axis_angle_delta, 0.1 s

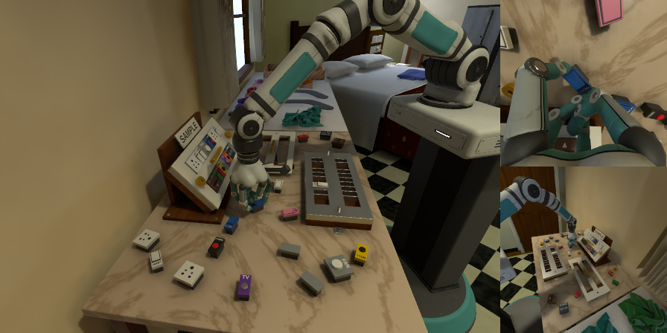R 695 89 813, 0 0 -100, 94 34 0, 35, tips 0 -46 147, -20 7 91, 9 12 147, -8 12 147, 14 4 117. Base. Camera 779 683 1294, -13 -85 -51, -98 17 -5

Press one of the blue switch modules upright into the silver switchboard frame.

position: -1.4 -0.6 1.0; rotation: -0.02 0.03 -1.00 2.5; gripper: 2.0; thumb: 0.0 1.4 -0.3; index: 0.0 -0.1 0.2; middle: 0.0 -0.6 -0.1; ring: 0.0 -0.6 -0.3; little: 0.3 0.1 -0.5
